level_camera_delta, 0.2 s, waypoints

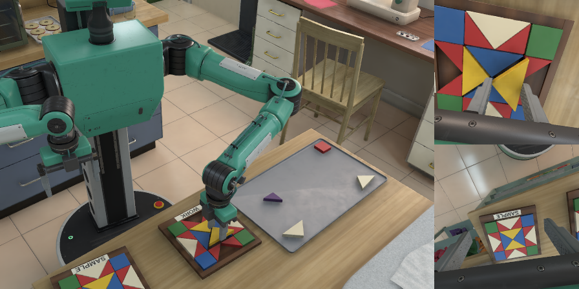R -335 811 855, 0 100 0, 86 0 50, 110. L 36 1017 893, 0 100 1, 60 0 -80, 44. Base. Camera 1853, 2 62 79, 100 -4 0

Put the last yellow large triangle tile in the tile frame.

R500500500500500500500 L496504498499499500494 B500500500
